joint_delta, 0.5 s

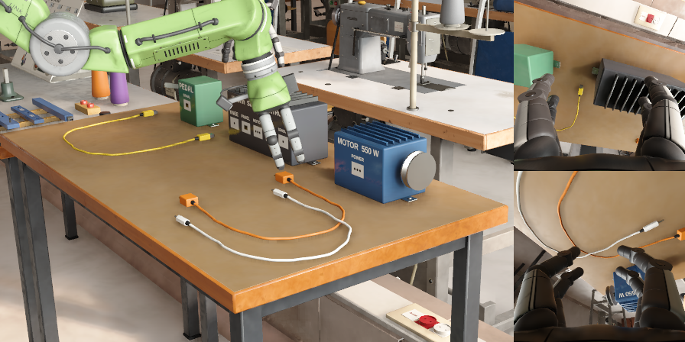R joints 15 -34 71 64 143 104 62, 473 -320 123, 24 -14 -96, 34 94 -5, 53, tips 18 -35 146, 18 34 146, -18 34 146, -18 -34 146. L joints 2 28 42 30 136 125 -113, 637 221 186, 0 0 -100, 39 -92 0, 126, tips 18 74 147, 18 -74 147, -18 -74 147, -18 74 147. Torso joints 805. Base. Camera -134 -1638 573, 36 88 -31, 92 -39 -3

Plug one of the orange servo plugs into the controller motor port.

R341569489420519524297501t500500500i500501500m500501500r500499500 L500498502501500501499500 B500500500
